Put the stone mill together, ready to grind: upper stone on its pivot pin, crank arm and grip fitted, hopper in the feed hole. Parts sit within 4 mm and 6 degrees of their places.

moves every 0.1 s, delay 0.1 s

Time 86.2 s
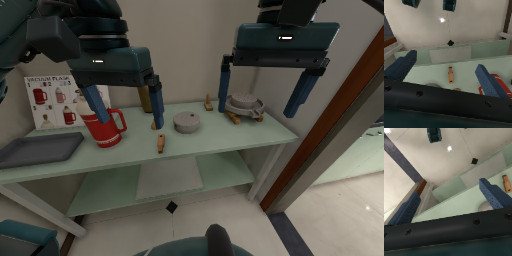C536 R528531305500600501401500516110e592510286 L467537304500600500401500515110e401517303 E509536

hold
B503499504
B512498514
B524497528
B536495541
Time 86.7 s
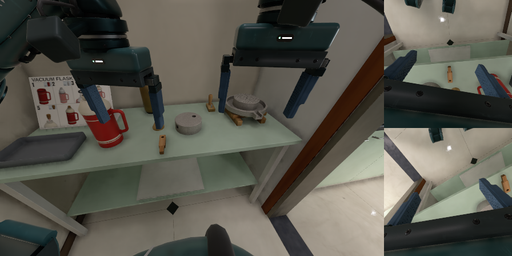C536 R528530305500600501401500516110e592510284 L467537304500600500401500515110e401517303 E509536

B546494553
B554493562
B560493568
B563493572
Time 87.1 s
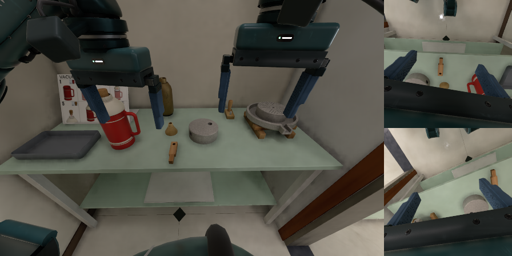C536 R528531305500600501401500516110e593510280 L467537304500600500401500515110e402517302 E509536

B564494573
B562494572
B558494568
B552494561
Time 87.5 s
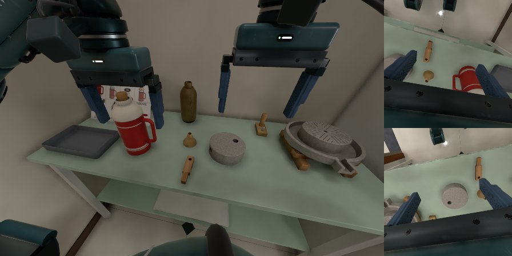C536 R528531305500600500401500516110e593510280 L467537304500600500401500515110e402517302 E509536

B544495551
B534496540
B523497527
B510498513
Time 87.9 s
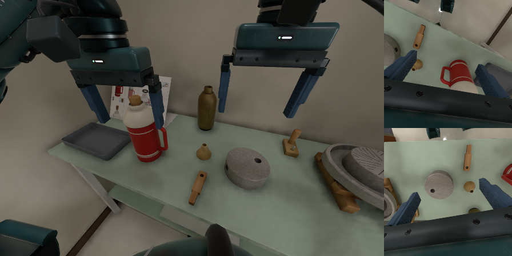C536 R528531305500600500401500516110e592510283 L467537304500600499401500515110e401517302 E509536

hold
hold
hold
hold
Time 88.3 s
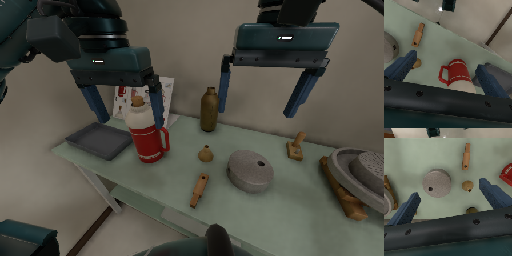C536 R528531305500600501401500516110e592510286 L467537304500600500401500515110e401517303 E509536

hold
hold
E496500
E476501
E445503
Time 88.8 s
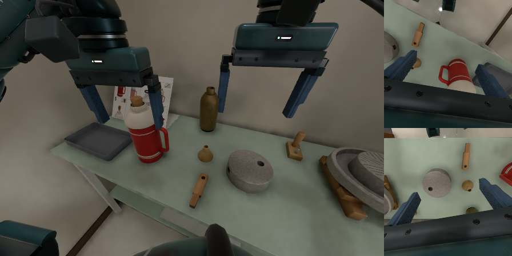C536 R527531306500600501401500515110e592510286 L466537304500600500401500514110e400517302 E509536

E414504
E396505
E397505
E419504
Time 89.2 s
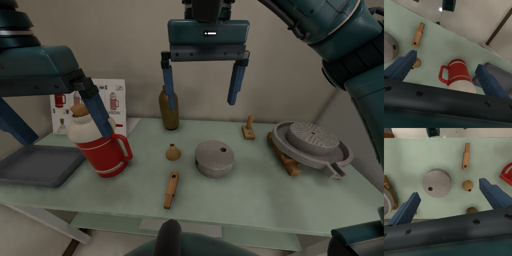C537 R498530311500600501402500480110e566509315 L442537288500600500402500478110e381516263 E488537

hold
hold
hold
hold
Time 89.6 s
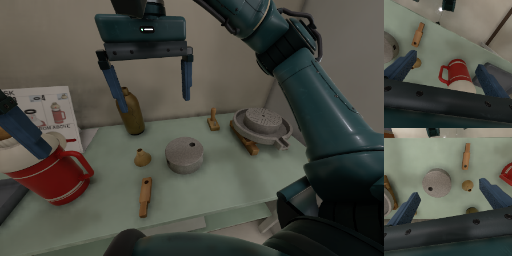C538 R481530309500600501409500459110e545509328 L431536274500600500409500458110e376516237 E476538

hold
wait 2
R504506507500502500460e509499500
R509512516500504500460e520498499
R514520526500506500460e530498498
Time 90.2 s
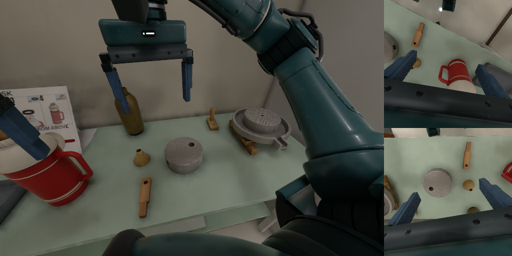C538 R482532311500600501408500461106e546509328 L430537274500600500410500457110e376516236 E476538

R519527535500508500460e537498496
R523531542500510500460e539500495
R525534546500511500460e534511499
R525536548499511500462e528519502
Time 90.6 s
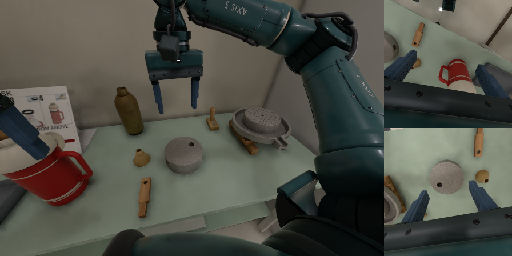C538 R490544327500600501404500473070e561508327 L430536274500600500410500457110e376516236 E476538

R525536548500511500500
R526536548500511500500
R525536548500511501500
R525536549501511500500
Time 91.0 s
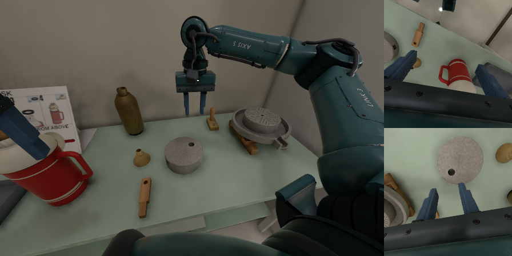C538 R502560349500600499401500489037e572518328 L430536274500600500410500457110e376516236 E476538

R525535549501511500500
R525535548500512500500
R526536549500512500500
R525536549501511500500
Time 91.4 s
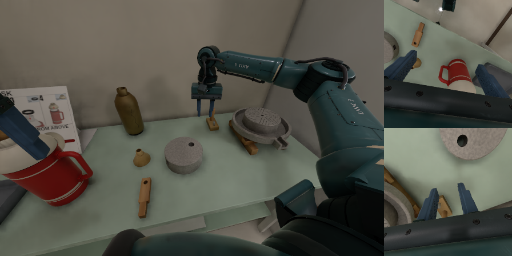C538 R513576370500600499400500507037e576527329 L430536274500600500410500457110e376516236 E476538

R524535548501511500500
R522533544501510500500
R519529539501509500500
R513521529501507501500
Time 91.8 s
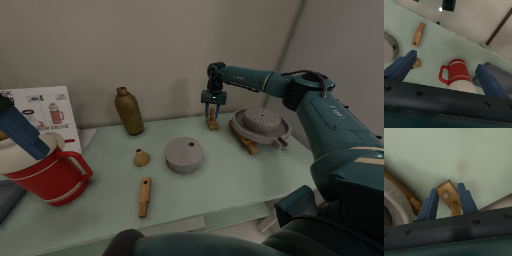C538 R524591389501600500402501522037e573534331 L430536274500600500410500457110e376516236 E476538

R508513519501504501500
R503506510500502500500
hold
hold
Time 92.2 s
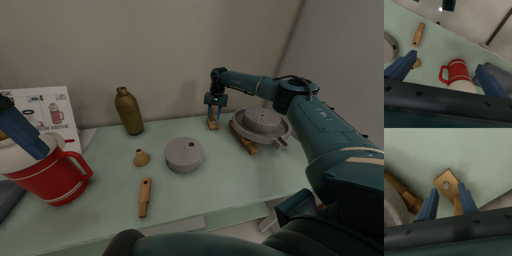C538 R528596397500600499404500527037e568537333 L430536274500600500410500457110e376516236 E476538

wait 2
R500500500
R502503501
R505509503
R506515505
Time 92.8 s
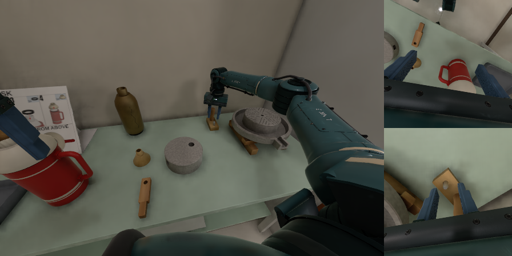C538 R528596397500600500404500527037e567538333 L430536274500600500410500457110e376516236 E476538

R505519504501500500500
R503518502
R502516500
R500511500
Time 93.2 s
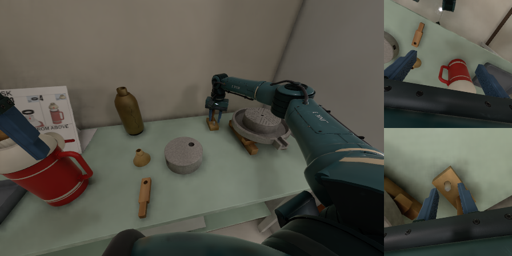C538 R530603398500600500404500527037e567541333 L430536274500600500410500457110e376516236 E476538

hold
R500501500
hold
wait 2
R500500500500501501464
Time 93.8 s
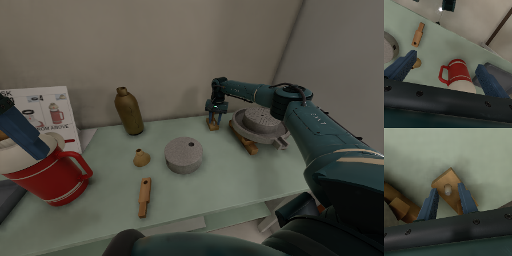C538 R530606398500600501404500527037e567542333 L430536274500600500410500457110e376516236 E476538

hold
R500500500500500500500
hold
hold
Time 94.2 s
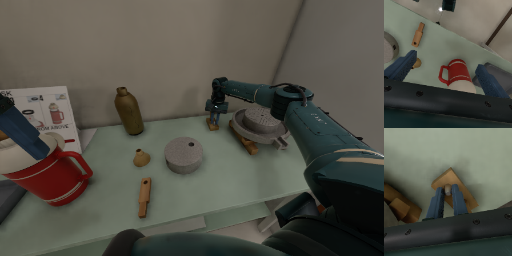C538 R530606398500600501404500528012e568542333 L430536274500600500410500457110e376516236 E476538

hold
R500498500
R500490500
R500481500
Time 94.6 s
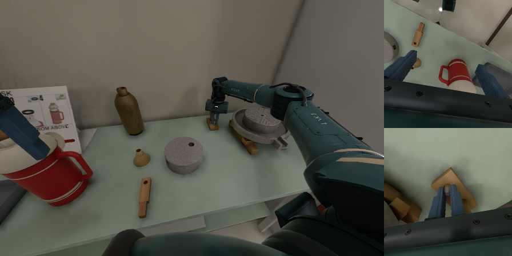C538 R530606398500600501404500528011e567542333 L430536274500600500410500457110e376516236 E476538

R502473500500501500500
R506466498500504500500
R516459494499512500500
R526454491499521500500
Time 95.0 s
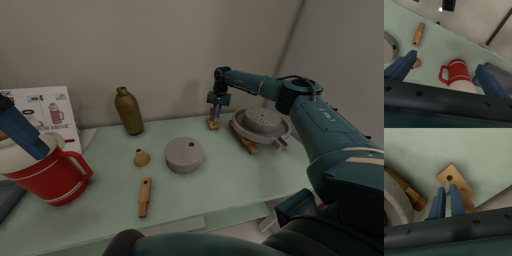C538 R532593398500600501406500533011e569538332 L430536274500600500410500457110e376516236 E476538

R534457489499527500500
R537464487499529499500
R539470486499531499500
R539474486500531499500e527490485
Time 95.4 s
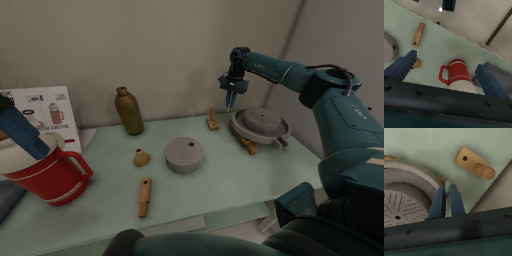C538 R547575393500600500427500568011e581531327 L430536274500600500410500457110e376516236 E476538

R539478487500531500500e527492482
R539482487499531500500
R539486487499531500500
R538489487499530500500
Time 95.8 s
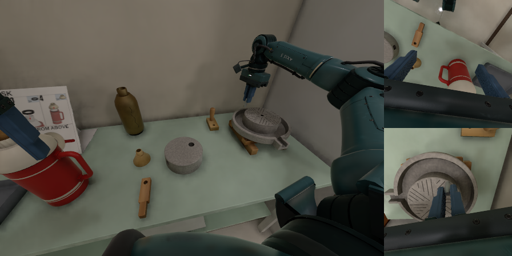C538 R564566387500600500466500594011e593528320 L430536274500600500410500457110e376516236 E476538

R534495488499527500500
R529501490500524499500
R521508493500517499500
R512512496500509500500
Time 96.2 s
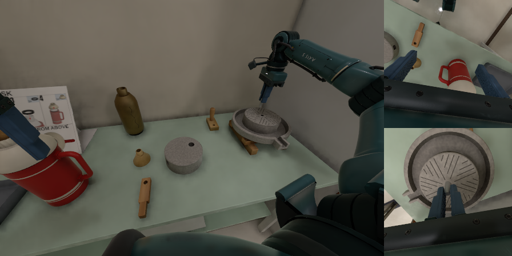C538 R577565382500600500501500600011e601530313 L430536274500600500410500457110e376516236 E476538

R505509498499504500500
hold
R500500500500500500500
hold
hold
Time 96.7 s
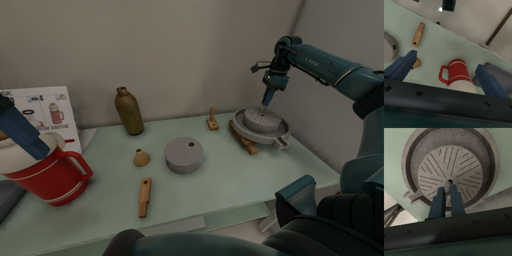C538 R581568381500600500510500599011e604531312 L430536274500600500410500457110e376516236 E476538

R503506501501500501500
R506512501501500502500
R507514501501500502500
R505513501
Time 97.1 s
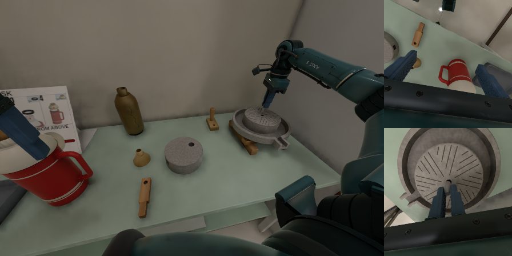C538 R582571381498600501510499599011e605532311 L430536274500600500410500457110e376516236 E476538

R502512500
R501512500
R500512500
R500512500
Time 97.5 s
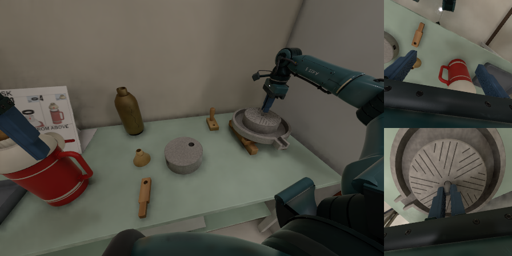C538 R583577381498600501510499599011e606534310 L430536274500600500410500457110e376516236 E476538

R500512500
R500510500
R500505500
hold
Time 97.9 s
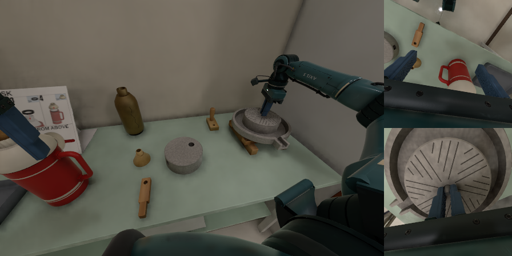C538 R583581381498600501510499599011e606535309 L430536274500600500410500457110e376516236 E476538

R500501500
hold
R500501500500500500540
R500501500500500500540
R500500500500500500540
R500498500500500500540
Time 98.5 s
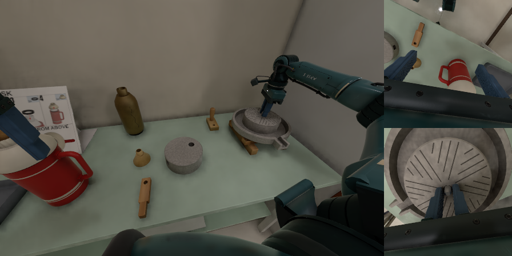C538 R583582381498600501510499599018e607536309 L430536274500600500410500457110e376516236 E476538

R500496500500500501540
R499491501500500500540
R497485500500502500540
R485481496500508500536
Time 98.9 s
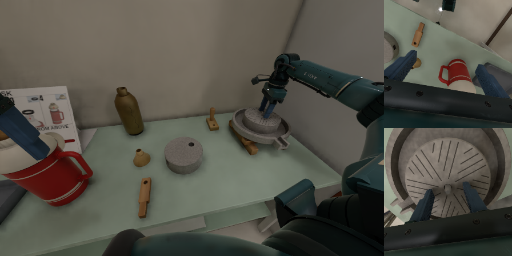C538 R583580381498600501510499599059e606535309 L430536274500600500410500457110e376516236 E476538

R470482491500516500500
R456490487499523499500e494492505
R446498484499528499500
R442504483499531500500
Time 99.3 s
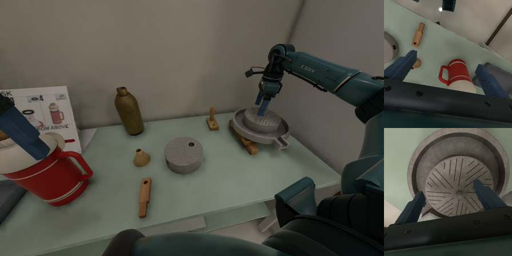C538 R571573378498600502532499595095e605533311 L430536274500600500410500457110e376516236 E476538

R442508483499532500500
R442511483499531500500
R441512483499531500500
R441513483498532500500e472493520
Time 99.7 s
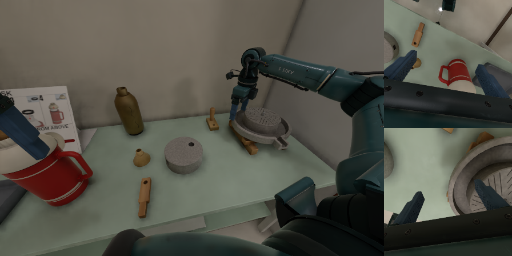C538 R549575372500600502567498574095e598531316 L430536274500600500410500457110e376516236 E476538

R442514483498532500500e469492520
R442515483499532500500
R442516483499532500500
R442516483499531500500
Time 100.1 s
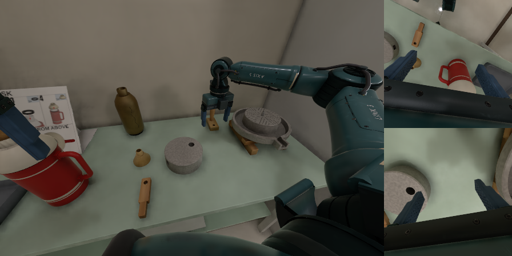C538 R520582363501600501595499530095e585528325 L430536274500600500410500457110e376516236 E476538

R443516483500531500500
R447515485500528501500
R455513487500524501500
R467510490499518500500
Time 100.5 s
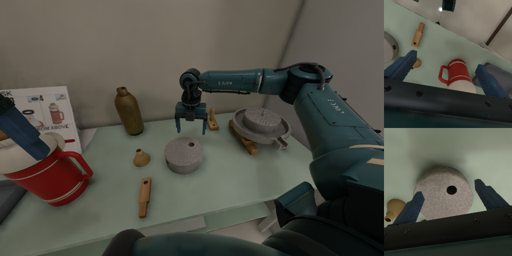C538 R495589356501600500599499485095e566529332 L430537274500600500410500457110e376516236 E476538

R478506494500513500500
R489503497
hold
hold
